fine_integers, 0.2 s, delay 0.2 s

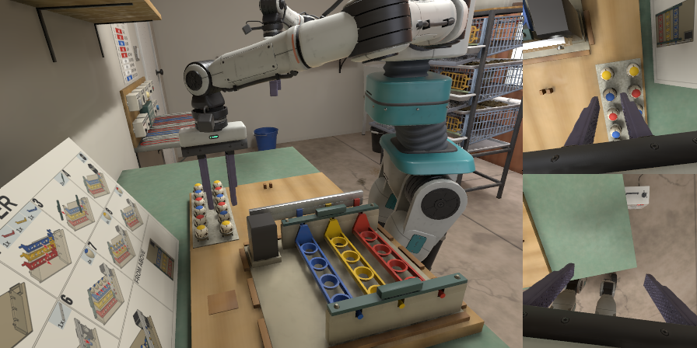R 430 -95 247, 0 0 -100, 0 -100 0, 128. L 511 413 86, 0 0 -100, 94 35 0, 39. Base. Camera 323 987 396, 15 -91 -39, -99 -13 -7
43022,-9502,24661,-31415,-1,-1,12800,51065,41256,8586,17921,25765,-30,3888,0,0,0

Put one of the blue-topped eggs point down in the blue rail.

43023,-9499,24668,-31416,1,0,12800,51071,41266,5734,17936,25741,-15,3888,2,4,-1
